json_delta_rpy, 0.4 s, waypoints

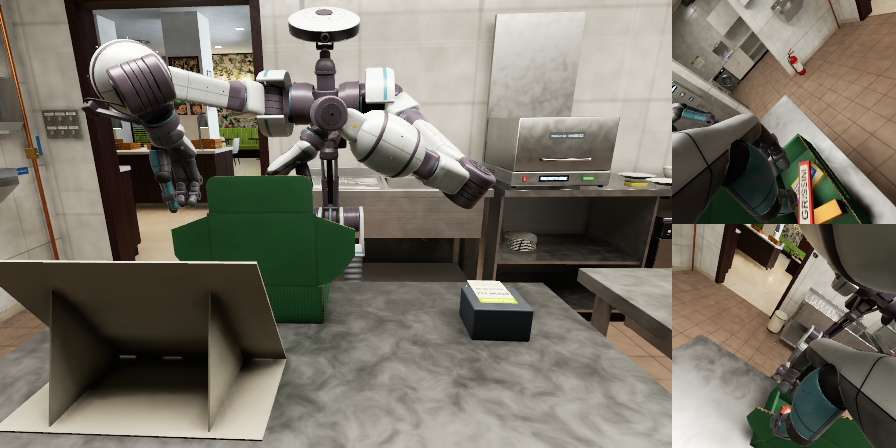R 680 -267 292, 1 0 -100, -100 -1 -1, 32, tips 21 32 153, 30 84 154, 5 84 154. L 535 -54 238, 19 7 -98, 6 100 8, 31, tips 22 -32 153, 30 -84 155, 6 -84 154. Base. Camera 1434 117 453, -96 -6 -27, -6 100 -1

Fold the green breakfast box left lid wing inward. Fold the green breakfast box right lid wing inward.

{"right": {"thumb": {"thumb_x": 0.1, "thumb_y": -0.3, "thumb_z": 0.1}, "index": {"index_x": 0.0, "index_y": -0.8, "index_z": -0.3}}, "left": {"position": {"x": -3.5, "y": 32.4, "z": 34.6}, "rotation": {"roll": -0.1, "pitch": 0.9, "yaw": -27.0}, "thumb": {"thumb_x": -0.1, "thumb_y": -0.1, "thumb_z": 0.0}, "index": {"index_x": 0.0, "index_y": 0.4, "index_z": -0.5}, "middle": {"middle_x": 0.0, "middle_y": 0.2, "middle_z": -0.1}}, "base": {"forward": 0.0, "left": -0.1, "turn_left": 0.0}}
